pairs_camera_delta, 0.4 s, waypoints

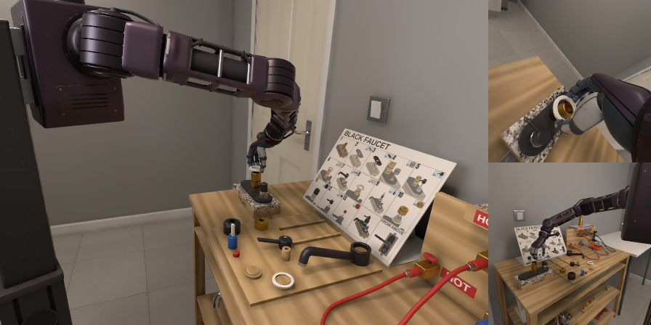R 43 15 995, -5 95 31, -57 -28 77, 42, tips 13 13 104, 18 68 105, 4 67 105, -10 61 102, -23 62 91. Base. Camera 474, 3 -95 -31

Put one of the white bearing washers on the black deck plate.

position x=+1 y=+5 z=+36 rotation rx=+0.3 ry=+3.9 rz=+1.1 grip=-15 thumb thumb_x=+2 thumb_y=+21 thumb_z=-5 index index_x=+0 index_y=-14 index_z=-2 middle middle_x=+0 middle_y=-9 middle_z=-2 ring ring_x=+0 ring_y=+0 ring_z=+0 little little_x=+0 little_y=+0 little_z=+0 | base forward=+0 left=+0 turn_left=+0.0
